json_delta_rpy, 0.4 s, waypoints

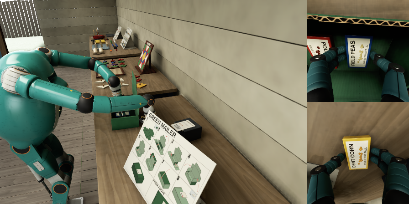R 644 -315 799, 13 -12 -99, 73 68 1, 63, tips 0 -41 146, 12 40 146, -12 40 146. L 495 51 801, 14 1 -99, 0 100 1, 56, tips 0 37 146, 12 -35 145, -12 -38 146. Base. Camera 450 -1298 1500, 17 89 -42, 98 -20 -3

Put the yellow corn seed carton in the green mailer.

{"right": {"position": {"x": -0.5, "y": -0.3, "z": -0.6}, "grip": 0.27, "thumb": {"thumb_x": 0.0, "thumb_y": 24.4, "thumb_z": -5.6}, "index": {"index_x": 0.0, "index_y": -20.2, "index_z": -3.1}, "middle": {"middle_x": 0.0, "middle_y": -20.2, "middle_z": -3.2}}, "left": {"position": {"x": -0.3, "y": 0.1, "z": -1.7}, "rotation": {"roll": 0.2, "pitch": 0.1, "yaw": 0.1}, "grip": 0.54, "thumb": {"thumb_x": 0.0, "thumb_y": 4.5, "thumb_z": 0.0}, "index": {"index_x": 0.0, "index_y": -12.8, "index_z": 2.2}, "middle": {"middle_x": 0.0, "middle_y": -1.9, "middle_z": 0.0}}, "base": {"forward": 0.0, "left": -0.1, "turn_left": 0.0}}
